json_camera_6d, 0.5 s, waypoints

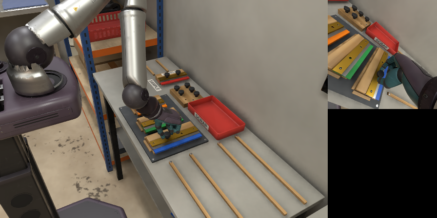R 13 86 947, 0 79 61, 89 -28 36, 10, tips 12 29 125, 17 63 125, 7 45 69, -10 42 62, -21 41 56. Base. Camera 1552, 0 -79 -61
{"arm": {"position": [0.013, 0.086, 0.947], "rotation": [-0.458, -0.542, 0.705, 0.889, -0.279, 0.363], "gripper": 0.010, "thumb": [0.012, 0.029, 0.125], "index": [0.017, 0.063, 0.125], "middle": [0.007, 0.045, 0.069], "ring": [-0.010, 0.042, 0.062], "little": [-0.021, 0.041, 0.056]}, "base": [0.000, 0.000, 0.000]}

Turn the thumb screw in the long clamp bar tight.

{"arm": {"position": [0.012, 0.086, 0.947], "rotation": [-0.461, -0.542, 0.703, 0.887, -0.285, 0.362], "gripper": 0.017, "thumb": [0.013, 0.024, 0.125], "index": [0.018, 0.068, 0.125], "middle": [0.007, 0.045, 0.068], "ring": [-0.010, 0.042, 0.062], "little": [-0.021, 0.041, 0.056]}, "base": [0.000, 0.000, 0.000]}
